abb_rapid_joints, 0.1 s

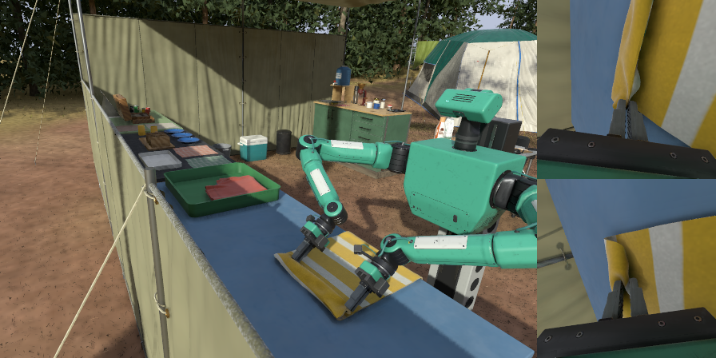R joints 96 35 -116 110 -148 64 9, 682 -142 31, 77 1 -64, -64 1 -77, 11. L joints 98 31 -118 108 32 -65 11, 686 122 30, 77 1 -64, -64 1 -77, 5. Torso joints 503. Base. Camera 1278 626 670, -49 -80 -34, -86 51 3
T_ROB_R: MoveAbsJ [96.2,35.2,-115.9,110.1,-148.5,63.7,9.2], vmax, fine, tool0;
T_ROB_R: g_MoveTo 10.6;
T_ROB_L: MoveAbsJ [97.6,31.1,-117.9,108.3,32.3,-64.5,11.0], vmax, fine, tool0;
T_ROB_L: g_MoveTo 4.6;
Set_torso [502.7];
Set_base [0.0,0.0,0.0];

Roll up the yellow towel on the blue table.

T_ROB_R: MoveAbsJ [96.3,35.0,-115.6,109.7,-148.0,64.0,9.2], vmax, fine, tool0;
T_ROB_R: g_MoveTo 18.1;
T_ROB_L: g_MoveTo 6.7;
Set_base [-0.1,0.2,0.0];
